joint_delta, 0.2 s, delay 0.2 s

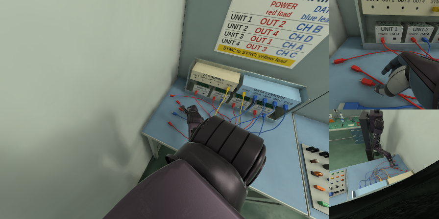R joints -12 -6 50 113 -1 -50 61, 304 -457 906, 62 -5 -79, -8 -100 0, 15, tips 12 20 105, 13 59 106, 6 36 63, -8 33 55, -18 32 50. Torso joints 815. Base. Head -45 55. Camera 101 -54 1526, 41 -40 -82, -71 -71 0

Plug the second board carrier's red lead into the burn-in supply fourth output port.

R498516483484499506514492t501508498i501491498m500500500r500500500l500500500 B500500500 E500500
